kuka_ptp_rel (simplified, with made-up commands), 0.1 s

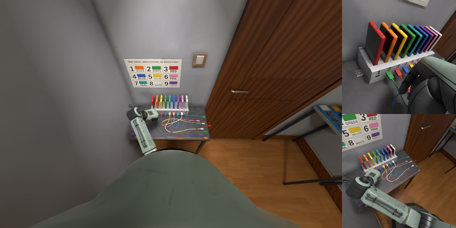R joints -29 14 96 -33 -94 81, 608 175 860, 14 16 -98, 58 -82 -5, 10, tips 22 36 129, 23 78 131, 8 52 89, -13 48 79. Torso joints 674. Base. Camera 103 2 1644, 58 1 -82, 2 -100 0

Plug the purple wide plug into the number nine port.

PTP_REL {A1 0.08, A2 -1.26, A3 1.74, A4 1.55, A5 1.42, A6 -3.12}
GRIP(10.3)
